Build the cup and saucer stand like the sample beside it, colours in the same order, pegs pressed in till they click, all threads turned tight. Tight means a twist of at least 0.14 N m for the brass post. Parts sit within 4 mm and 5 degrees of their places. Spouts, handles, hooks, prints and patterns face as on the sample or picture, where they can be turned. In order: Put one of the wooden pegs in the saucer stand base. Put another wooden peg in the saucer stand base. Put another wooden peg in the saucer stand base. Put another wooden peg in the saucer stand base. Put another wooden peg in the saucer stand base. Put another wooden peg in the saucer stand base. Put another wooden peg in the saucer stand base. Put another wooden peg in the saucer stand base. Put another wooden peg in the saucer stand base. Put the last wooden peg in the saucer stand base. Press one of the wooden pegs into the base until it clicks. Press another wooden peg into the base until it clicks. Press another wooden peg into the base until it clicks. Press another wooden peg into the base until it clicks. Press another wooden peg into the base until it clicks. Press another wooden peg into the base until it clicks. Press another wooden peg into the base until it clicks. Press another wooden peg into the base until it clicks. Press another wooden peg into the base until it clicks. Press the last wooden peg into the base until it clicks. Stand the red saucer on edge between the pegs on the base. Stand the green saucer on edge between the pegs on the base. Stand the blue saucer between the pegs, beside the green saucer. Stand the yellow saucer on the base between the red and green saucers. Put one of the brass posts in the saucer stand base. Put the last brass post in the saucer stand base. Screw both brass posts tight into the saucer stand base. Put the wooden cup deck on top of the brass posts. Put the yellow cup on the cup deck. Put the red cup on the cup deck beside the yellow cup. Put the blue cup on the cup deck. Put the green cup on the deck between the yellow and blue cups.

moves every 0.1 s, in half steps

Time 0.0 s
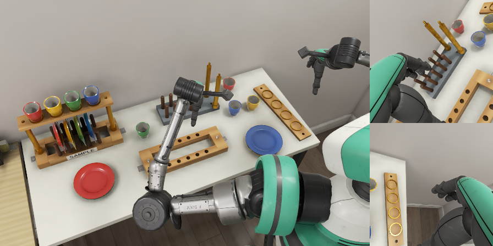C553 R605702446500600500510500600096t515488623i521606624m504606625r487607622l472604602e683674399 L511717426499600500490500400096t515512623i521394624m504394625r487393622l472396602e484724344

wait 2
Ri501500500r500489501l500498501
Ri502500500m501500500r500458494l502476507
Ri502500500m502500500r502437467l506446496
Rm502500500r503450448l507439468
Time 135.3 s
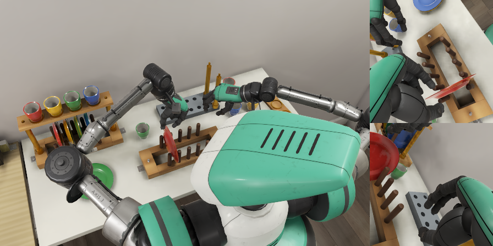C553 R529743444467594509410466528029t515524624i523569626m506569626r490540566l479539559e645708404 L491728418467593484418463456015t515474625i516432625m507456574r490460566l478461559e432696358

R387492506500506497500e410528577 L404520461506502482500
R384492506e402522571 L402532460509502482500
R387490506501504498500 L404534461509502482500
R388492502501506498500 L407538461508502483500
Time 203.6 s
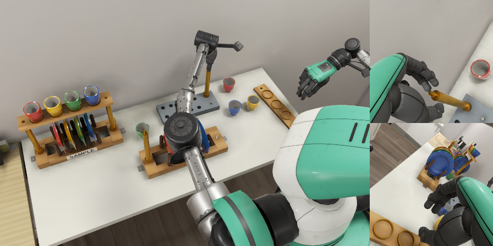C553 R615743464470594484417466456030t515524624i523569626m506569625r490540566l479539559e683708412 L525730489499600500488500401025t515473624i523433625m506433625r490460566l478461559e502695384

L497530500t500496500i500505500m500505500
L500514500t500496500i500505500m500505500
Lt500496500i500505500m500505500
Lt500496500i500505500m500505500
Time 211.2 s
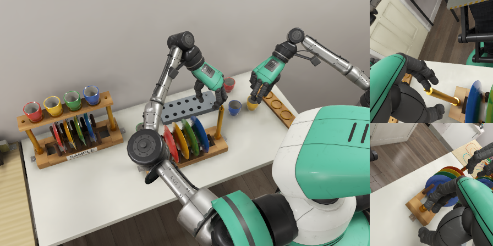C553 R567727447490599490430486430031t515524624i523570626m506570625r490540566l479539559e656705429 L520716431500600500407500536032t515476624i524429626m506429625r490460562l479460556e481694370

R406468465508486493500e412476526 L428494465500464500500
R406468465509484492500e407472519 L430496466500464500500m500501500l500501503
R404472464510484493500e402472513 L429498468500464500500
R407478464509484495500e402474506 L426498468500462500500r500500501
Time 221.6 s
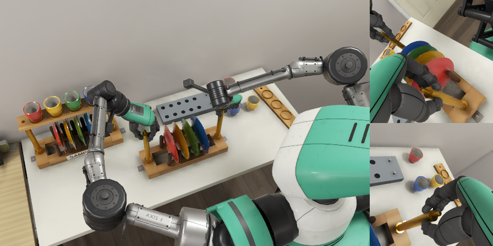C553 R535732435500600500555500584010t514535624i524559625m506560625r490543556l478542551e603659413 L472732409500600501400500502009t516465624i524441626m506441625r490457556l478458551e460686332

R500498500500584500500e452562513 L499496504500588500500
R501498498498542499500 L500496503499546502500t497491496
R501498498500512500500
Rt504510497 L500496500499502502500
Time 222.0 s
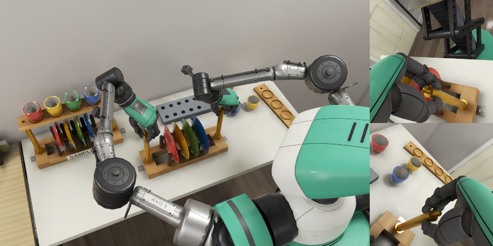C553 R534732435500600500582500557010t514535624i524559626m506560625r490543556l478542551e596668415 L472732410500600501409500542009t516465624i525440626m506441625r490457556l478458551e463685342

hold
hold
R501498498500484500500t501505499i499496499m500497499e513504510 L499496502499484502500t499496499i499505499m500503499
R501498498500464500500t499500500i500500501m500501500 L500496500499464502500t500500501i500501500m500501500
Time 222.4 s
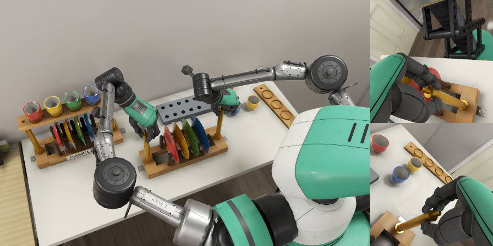C553 R535732435500600500580500560010t516535624i524560626m506560625r490543556l478542551e597668415 L472732410501600500408501538010t516465623i525440626m506441626r490457556l478458551e463686342

R503498500500432500500t499499500i500501500 L500496500500434503500t500501500i500499500m500499500e483500444
R503498500500404500500t499499500i500501499m500502500 L498496499500408503500t500501500i500498500m500498500
R503498500500390500500t499498500i500502499m500502500e588492533 L500498497499394502500t500502499i499498499
R504500498500388500500t500498500i500503500m500503500 L501500496499392502500t500503500i499498500m500497500
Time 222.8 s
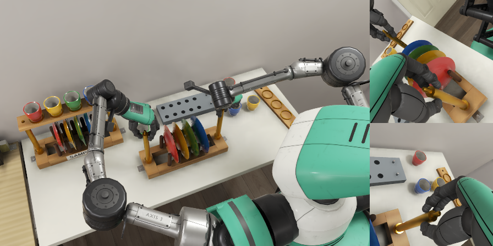C553 R535732435500600500531500595014t515533624i524562625m506562625r490543556l478542551e610665420 L471732409500600500402499481014t515467624i525438626m506439626r490457556l478458551e459687327

R503500500500388500500t500493500i500507500m500506500r500500503l500499503e604508529 L502500497500392500500t500507500i499493499m500493499r500502504l501502502e491516397
R504500501500388500500t500494500i499505500r500499504 L502500497500394500500t500506501i500494500r500501503l500501503
R504500501500388500500m500503500r500498507l501498506e604528522 L502500497500400500500i500497500r500502507l501502505
R504500501499390502500l500499503 L502500497502406501500r500500504l500501504
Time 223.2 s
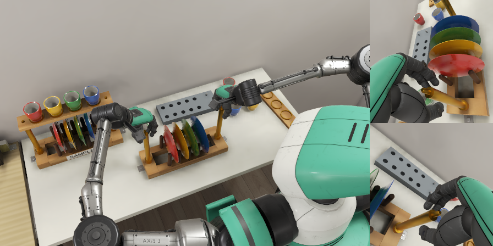C553 R535732434501600500452500588026t515526624i524568626m506568625r490541560l478540554e631669426 L472732409500600499442499419027t515474624i524431626m506432625r490458560l478459554e458691308

R503498502499396502500r500501503l501498503e577538511 L503500500502410501500i499501499r500500504
R502500504499404502500r500500502l501499503 L503500500500414500500r500500502l500500502
R499500504499414502500r500500502 L502500501500416500500r500500502
R501500506499420502500r500499503 L502500501500416500500l501500502
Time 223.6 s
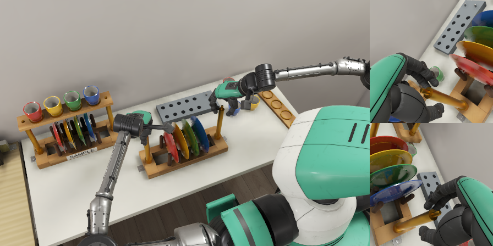C553 R536732434500600500410500543027t515526624i524568626m506568625r490541564l479539558e643677428 L472732409500600500493500400027t515474624i523433625m506432625r490459564l478460557e458694302

R499500504500420500500r500499501l500500501 L502500501500412500500r500500501
R500500503500418500500r500499501 L502500501499408502500r500501501e498466539
R500502503500412500500 L500500500497402500500l500501501
R500500503500404500500 L500498500499396502500r500501501e504440576
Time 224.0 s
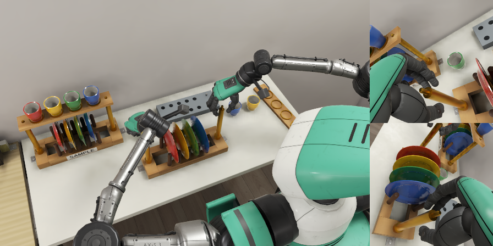C553 R536732435500600500401501486027t515526624i523568626m506568625r490540566l479539559e641687431 L473732409500600500554500416027t515474624i523432625m506432625r490459565l479460559e458688309

R500502503500396500500 L499502502499394502500
R498500503500398500500e412524506 L498500503499392502500
R497500500499432502500 L500500503497392500500
L500498500497400500500e530464596
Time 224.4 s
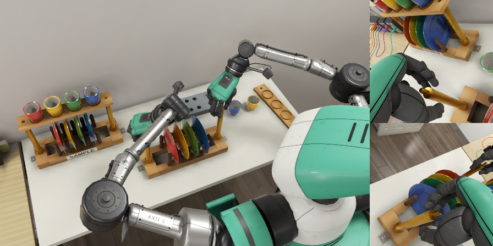C553 R535732436500600500434500425027t515526624i523568626m506568625r490540566l479539559e627694433 L473732409500600501597500476027t515474624i523432625m506432625r490460566l478461560e461678328

L503496500497436500500
R503498500501500498500 L503496500497474500500
hold
hold
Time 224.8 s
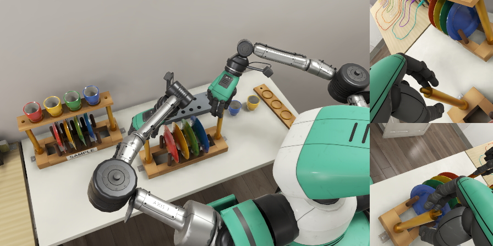C553 R536732436500600499438500422027t515526624i523568626m506568625r490540566l479539559e627693433 L473732410500600500599500514027t515474624i523432625m506432625r490460566l478461560e464675336

R498500499
hold
Rt500504500i500494500m500495500 Lt500495500i500503500m501504500
hold
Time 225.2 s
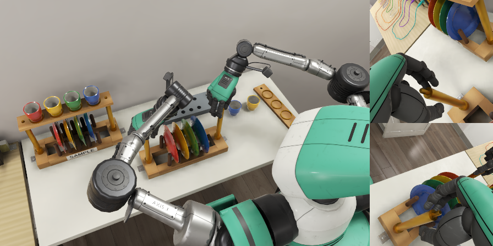C553 R535732436500600500437500422025t515527624i524567626m506567625r490540566l479539559e627693433 L473732410500600500599500514025t515473624i523433625m506433625r490460566l478461560e464675336

Rt500504500i500494500m500495500 Lt500495500i500503501m500504501
Rt500504500i500494500m500495500 Lt500496500i500503500m500504500
Ri500499500m500495500 Lt500496500i500504500m500505500
Rt500503500m500499500 Lt500496500i500505500m500505500
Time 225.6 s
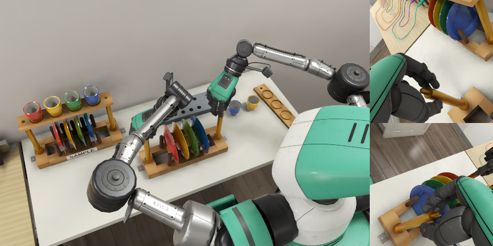C553 R535732435500600500437500422014t515532624i524561626m506561626r490540566l479539559e626693433 L473732410500600500599500514015t515468625i523437625m506438625r490460566l478461560e464675336

Rt500504500i500500499 Lt499500500i500504500m499500500
Rt500504500 Lt500501500i500505500m500499500
Rt500499500i500498499m500499499 Lt500495498i500501499m500503498
Rt500503499i499495499m500496498r500500499 Lt501490497i499503498m500506498r500500498l501499498
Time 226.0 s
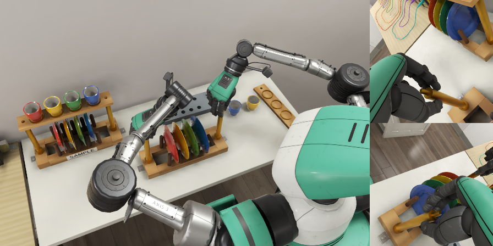C553 R535732436500600500437500422013t515534624i524562626m506562626r490540566l479539559e627693433 L473732410500600500599500514013t515467625i524440626m506438625r490460566l478461560e464675336

Rt501508497i499493498m500493497r500500497l500501498 Lt501489497i499504498m500506498r500500497
Rt501512496i499492498m500493497l501500497 Lt501491498l501499497
R502500501500522500500r500500497l501500497 L501500498500524500500r500500497
R503500500500564500500r500500497l501501497 L501500498500566500500t500491498r500500497l500500498
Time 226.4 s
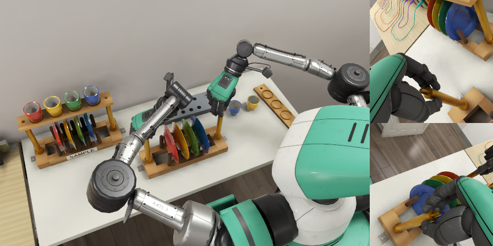C553 R535732436500600500433500425010t515535624i524560625m506561625r491540563l479539557e628693433 L473732410500600500600500508011t516466624i523440625m506440625r490460563l479460557e463676334

R503498500502592501500r500500497l500500498e581472497 L501500498501600498500r500500497l500500498e472530408
R503498500502600501500r500500497l500500498 L500500497501612498500t499490497m500505498r500500497l500500498
R501498498499594502500t502510497m499493498r500500497l500500498 L500500497501612498500t499489496i499505498m500506497l500499498
R501498498499586502500e537448485 L501500498501610498500t499488496i499506498m500507497r500499497l500499498
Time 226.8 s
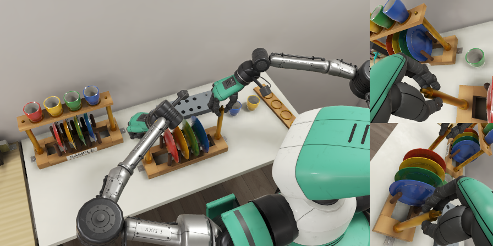C553 R536732435500600500402500482010t514535624i525560625m506561625r491540559l479539554e642687431 L473732409500600499578499438010t516465624i524440625m506440625r490460559l479460554e459684315

R501498498499582502500 L501500498503608500500l500499498
R501498498500578500500r499501498l500501498 L498500499503602500500l500499498
R501498498500578500500t502509497i498494498m500495498 L498498499503596500500r499499499l500499498
R500498500500580500500e474448485 L500498500501590498500
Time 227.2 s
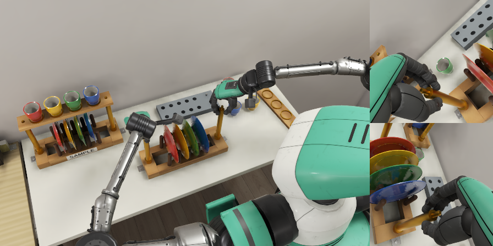C553 R536732435500600500408500538010t514535624i525560625m506560625r490541557l479540552e643676428 L472732409500600500516500401010t516465624i524441625m507440625r490459557l478458552e458693302

R498498499500588500500t503510497i498493498m500494498r500502499l500501499 L499498502501588498500
R498498499500598500500t502508498i498494498m500495498 L499498502501590498500t498488496r500499499e500486520
R498498499500604500500t502507498i499495498m500496498 L497498500500594500500
R498500499500606500500r500501499 L499498502502598501500
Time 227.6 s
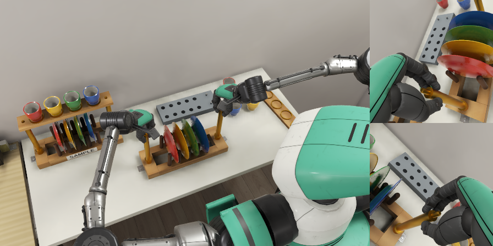C553 R535732435500600500452500588010t515535624i524560625m506560625r490542556l478541551e631667425 L472732409500600499454499411010t516465624i524441625m507440625r490458556l478458551e458691306

R498498499500606500500e401478477 L499498502501604498500
R498498499500608500500 L498496503501610498500e502472595
R498498499500608500500t502509497 L498496503500614500500
R498498499500606500500t502510497i498494498m500495498e411510474 L499496504502614501500
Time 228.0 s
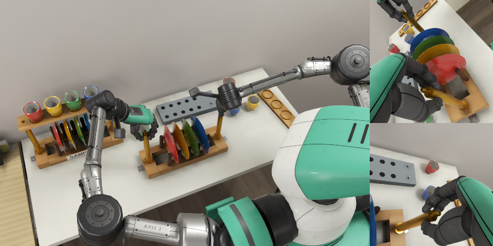C553 R535732435500600500527500596010t515535624i524560625m506560625r490543556l478541551e611664420 L471732409500600500405500469010t517465624i524440625m507440625r490458556l478458551e458687323

R499498502500606500500t503511497 L499498504500614500500
R499498502500606500500i498493498e427546489 L500496503500614500500e535486605
R500498500498584499500e450558502 L502496504499590502500
R502498501498542499500 L500496503499548502500t496489496r500499500
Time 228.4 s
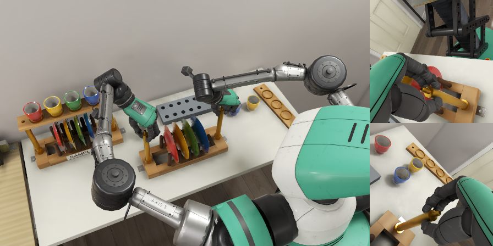C553 R534732435500600500584500555010t515535624i524560625m506560625r490543556l478541551e597672418 L472732410501600501409500542010t517464624i524439625m507439625r490458556l478458551e463684342

R500498500500512500500t502508497i499494498
R501498498t502507498i499495498m500496498
hold
hold
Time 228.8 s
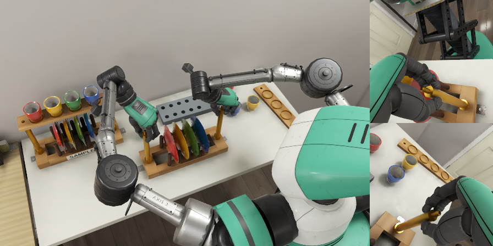C553 R534732435500600500586500550010t515535624i524560625m506560625r490543556l478541551e596674418 L472732410501600501412500548010t516464624i524439625m507439626r490457556l478458551e464684344

R500498500500484500500t501504499i499497499m500498499 L502496501499484502500t498495499i499504499m499504499
R500498500500474500500t500501500i500500501m500500501e516482499 L500496500499466502500t500501500i500501500m500501500
R501498498500492500500t500499500i500501500m500501500 L500496500499446502500i500499500m500499500
R500498500500518500500t500498500i500501500m500502500 L501498498499432502500t500501500i500498500m500498500e482502445
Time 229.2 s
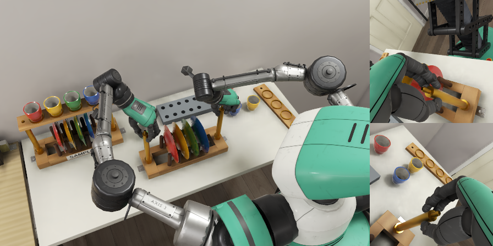C553 R535732435500600500581500558012t515534624i524561626m506561626r490543556l478541551e597672418 L472732410500600501404500528013t515466624i524438626m507438626r490457556l478458551e462685340

R499500502500520500500i500502499m500503499 L500498497499426502500t500501500i500498500m500497500
R500500500t500498500i500503500m500503500 L500500497500430500500t500502500i500497500m500497500
Rt500494500i500506500m500506500r500499504l500499503 L502500497500454500500t500508500i499495500m500495500r500502503l500501503
L502498497t500507500r500501503
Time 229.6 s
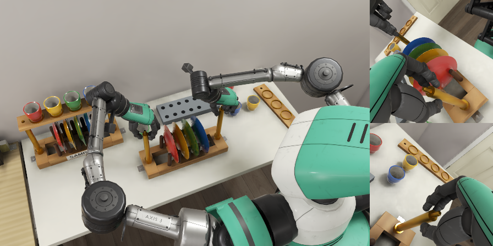C553 R534732435500600500586500551017t515532624i524564625m506564625r490543556l478541551e596673417 L471732410500600500401500485017t515467624i524435626m507435626r490457556l478458551e459686327

Rm501503500r500498507l501498506 Li500498500r500502506l501502506
Rt500498500r500499504l500499503 Lm500499499r500500504l500501503
Lr500500502l500500503
Rr500500502l500500502 Lr500500502l500500502
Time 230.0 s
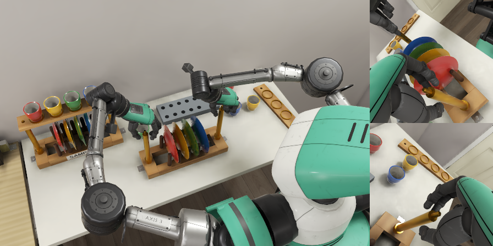C553 R534732435500600500586500551026t515526624i524568625m507568625r490541562l478539556e596673417 L472732409500600500402500481027t515474624i524432626m507432625r490459562l478460557e459687327

hold
R500498497r500500502 L500500497r500500502
Rr500500502l501500502 Lr500500502l501500501
hold
R500500500
Lr500501501l500501501
Rt500504500i499495500m500495500 L500498500t500495500i500507499m500504500
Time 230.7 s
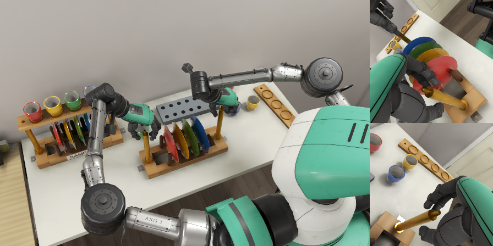C553 R534732435500600500586500551027t515526624i524568625m507568625r490541566l479539559e596673417 L471732409500600500402500482027t515474624i524432626m507432625r490459565l479461559e459687327

hold
Rt500504500i500494500m500495500 Li499506500m500504500
Rt500504500i500494500m500495500 Lt500496500i499504500m500504500
Ri500494500m500495500 Lt500496500i500499500m500504500
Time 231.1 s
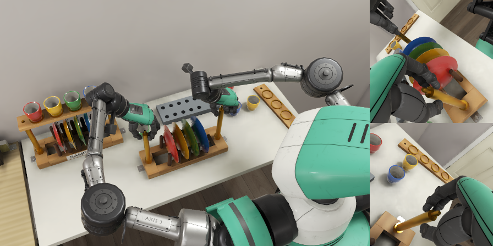C553 R534732435500600500586500551017t515530624i524563626m507563625r490541566l479539559e596673417 L471732409500600500402500482017t515469624i524438626m507436625r490460566l478461560e459687327

Rt500504500i500500499m500499500 Lt500496500m500505500
Rt500504500i500501499 Lt500496500m500505500
Rt500501500i499497499m500498499 Lt500498499i500503499m500501499
Rt501504498i499493499m499495498r500500499l500500499 Lt500494498i499505499m499502498r500500498l501499498
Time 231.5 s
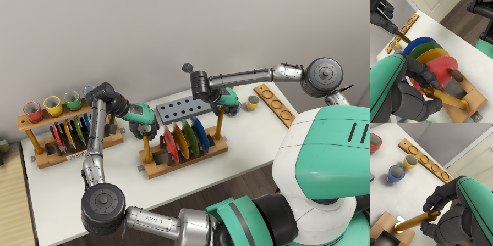C553 R534732435500600500586500551013t515534625i524562625m507562626r490541566l479539559e596673417 L471732409500600500402500482013t515466625i524437625m507439626r490460566l478461560e459687327

Rt501508497i499490498m499492497r500500497l500500497 Lt501490496i499507498m499505497r500500497
Rt501511496i499490497m499492497 Lt500492497i499504499m500504498r500500497l501499497
Rr500500497l501500497 Lt500493498r500500497
Rr500500497l501501498 L500500500500520500500r500500497l500500498
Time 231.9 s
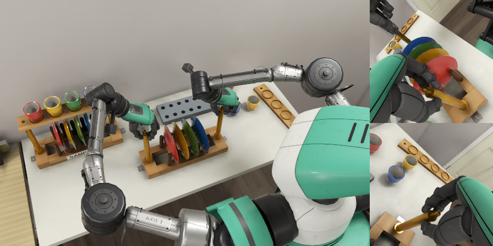C553 R535732435500600500586500551009t515534624i525559626m506559625r490541563l479539556e596673417 L471732409500600500402500482011t515465624i524439625m506439625r490460563l479460557e459687327

Rl501501498 L500500500500556500500r500500497l500500498e513490553
Rr500500497l500500498e503504502 L499500502500582500500r500500497l500500498
L499500502500592500500
Rr499501497l500500498 L499498502500574500500r500499497l500499498e524492564
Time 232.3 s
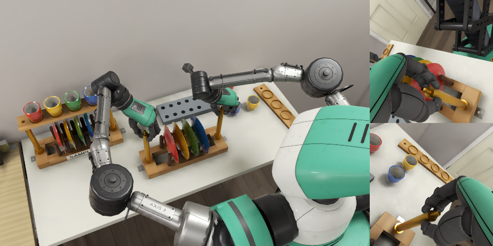C553 R535732435500600500586500551009t515534624i525559625m506558625r491540559l479540554e596673418 L472732409500600500405500532011t516465624i524438625m506439625r490460559l479460554e462685340

L500498500500538500500
hold
Rm501495498r500501498l500501499 L498500499i499505499r499499499l500499498
hold
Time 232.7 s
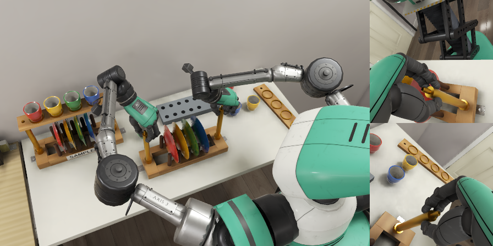C553 R535732435500600500586500551009t515534624i525559625m506558625r490541557l479540552e596673418 L472732410500600500412500547011t516465624i524438625m506439625r490459557l478459552e464684344

R498498499499492502500t500505499i499496499m500498499r500500499 L498500499500490500500t500497499i500503499m500502499l500500499
R498498499499478502500t500501500i499500500m499500500r500499501l500499501 L498500499500476500500t500501500i500500499m500501500r501501501l500501501
R498498499500452500500t500499500i500501500m499501500e528468499 L498500499500452500500i500499500m500499500
R500500497503422500500t500498500i500501500m500501500r500500501 L498500496500422500500t500502500i500498500m500498500
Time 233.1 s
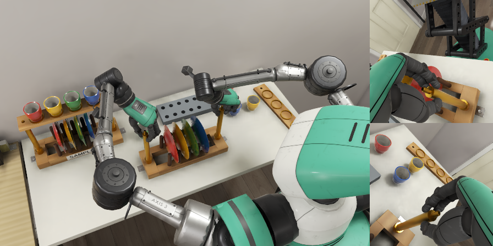C553 R535732435500600500576500565012t515534624i525561626m505560625r490541557l478540552e599670418 L472732410500600500405500531013t515466624i524437625m507438625r491459557l478459552e462685340

R501500498502402501500t500498500i500501500m500502500e567464514 L498498496500402500500t500502500i500497500m500498500e476506410
R501498498500396500500t500497500i500502500m500503500 L501498496500396500500t500503500i500497500m500497500
R503498500500394500500t500494500i499507499m500507499r500500502l501500502 L502498497500396500500t500506500i500495500m500495500r500500502l501501502
R503500500500396500500i499506499m501508499r500500504l501498503 L502500497500394500500t500506500i500497500r499500504l501502503
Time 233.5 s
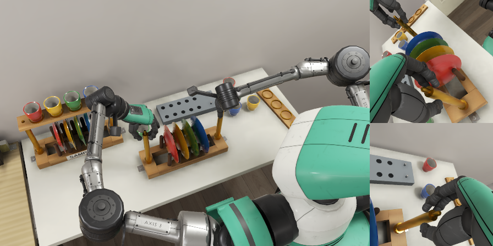C553 R535732434500600500513500599019t515530624i525564626m505564625r490541558l478540553e614666422 L471732409499600499408499460020t515469624i524433625m507434625r491459558l478460553e458687321

R503498500500396500500m501505500r500499503l501499505 L503498500502398501500i500499500m500498500r500501504l501501505e498522410
R504500501500396500500i500501500m501501500r500500502 L504500498502402501500r500502503
R504500501500396500500r500500502l500501503 L504500498501408498500r500501503l500500503
R503500502500400500500m500499500r500500502l500500502e580538514 L503500500501412498500
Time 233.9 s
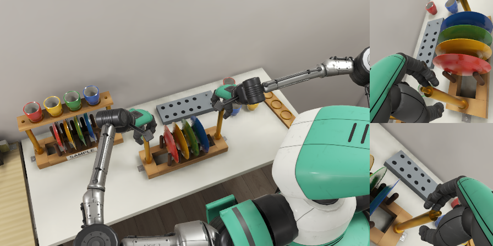C553 R535732434501600500442500581027t515526624i524568625m507569625r490541562l479539558e634671427 L472732408499600500456499410026t515474624i524432625m507432625r491461563l479461558e458692305

R502500504499406502500r500500502 L503500500500416500500l500500502
R502500504499414502500r500500502 L503500500500418500500r500499501
R502500504499420502500r500500502 L502500501500418500500r500499501
R501500506500422500500r500500502 L502500501499414502500r500499501e501478516
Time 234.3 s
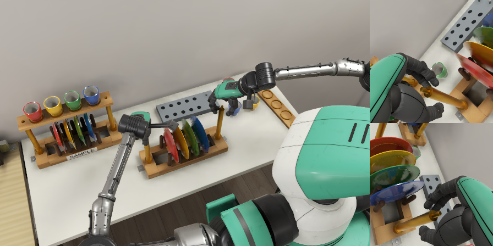C553 R535732434500600500405500530027t515526624i524568625m506568625r490540565l479539559e644680429 L472732408500600500514500401026t515474624i524432625m507432625r490460565l479461559e459694302

R501500506500422500500 L500500500499410502500r500500501
R500502503500422500500e483542512 L499498502499406502500
R500502503500416500500 L500500503497402500500
R500500503500408500500 L500500503499396502500
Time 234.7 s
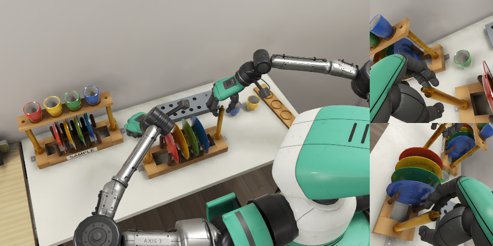C553 R536732435500600501404500474027t515526624i524568625m506568625r490540566l479539559e641689432 L472732409500600500572500431026t515474624i524432625m507432625r490460566l479461560e458685311

R499500502500400500500e427534509 L499500502499394502500e517442599
R496500502500396500500 L499500502499394502500
R497500500500418500500 L500500500497416500500
R498500499500458500500 L503502500497458500500
